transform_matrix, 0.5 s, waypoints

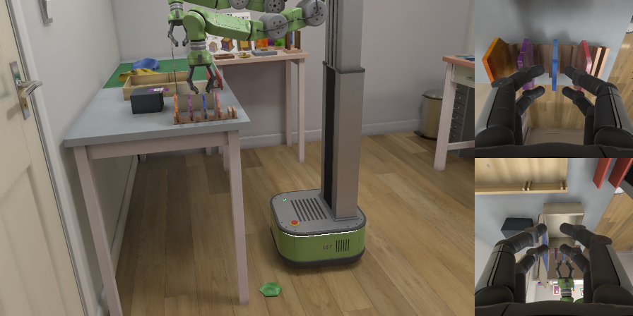R 629 -131 1142, -2 41 -91, -100 -6 0, 18, tips 18 -17 147, 18 17 147, -18 17 147, -18 -17 147. L 545 327 1013, 0 1 -100, -100 -6 0, 28, tips 18 22 146, 18 -22 147, -18 -22 146, -18 22 146. Base. Camera 538 1904 1357, -7 -92 -38, -99 9 -6
right matrix: 0.053 -0.998 -0.024 0.629 -0.912 -0.058 0.407 -0.131 -0.408 0.000 -0.913 1.142; gripper: 0.018; thumb: 0.018 -0.017 0.147; index: 0.018 0.017 0.147; middle: -0.018 0.017 0.147; ring: -0.018 -0.017 0.147
left matrix: 0.057 -0.998 0.000 0.545 -0.998 -0.057 0.006 0.327 -0.006 0.000 -1.000 1.013; gripper: 0.028; thumb: 0.018 0.022 0.146; index: 0.018 -0.022 0.147; middle: -0.018 -0.022 0.146; ring: -0.018 0.022 0.146
base: 0.000 0.000 0.000

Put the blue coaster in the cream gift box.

right matrix: 0.053 -0.998 -0.024 0.629 -0.911 -0.058 0.407 -0.131 -0.408 0.001 -0.913 1.142; middle: -0.018 0.016 0.146
left matrix: 0.058 -0.998 0.003 0.545 -0.998 -0.058 0.006 0.327 -0.005 -0.003 -1.000 0.993; gripper: 0.017; thumb: 0.018 0.018 0.146; index: 0.018 -0.015 0.146; middle: -0.018 -0.018 0.146; ring: -0.018 0.017 0.146
